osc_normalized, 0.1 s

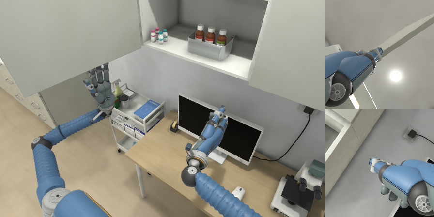R 686 -29 541, 61 79 0, 79 -61 0, 0, tips 106 152 127, 41 129 167, 8 135 178, -24 126 169. L 492 362 631, -11 -88 46, -10 -45 -89, 46, tips 92 -165 119, 47 -229 154, 8 -245 162, -30 -231 156. Camera 3 -360 1268, 57 47 -67, 61 -79 -3

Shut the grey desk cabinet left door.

[0.000, -0.001, 0.000, 0.000, 0.000, 0.000, 1.00, 0.000, 0.000, 0.000, 0.000, 0.000, 0.000, 0.000, 0.000, 0.000, 0.000, 0.000, 0.000, -0.004, -0.003, -0.003, -0.002, -0.007, 0.002, 0.41, 0.000, 0.000, 0.000, 0.000, 0.000, 0.000, 0.000, 0.000, 0.000, 0.000, 0.000, 0.000]
